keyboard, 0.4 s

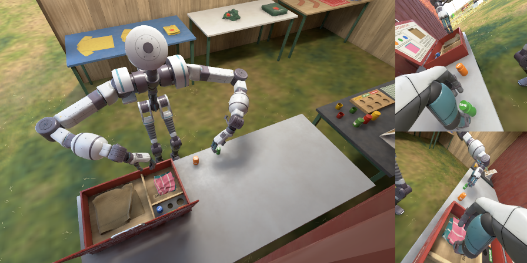R -332 1187 640, 2 99 -12, 93 2 37, 39, tips 21 29 153, 30 88 155, 6 88 154. L 161 1279 866, 0 100 0, 79 0 61, 60, tips 21 -18 153, 30 -98 155, 5 -98 155. Base. Camera 1369, 0 78 62, 100 0 0

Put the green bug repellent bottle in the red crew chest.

R> x1 L> d1 f21 w1 x1
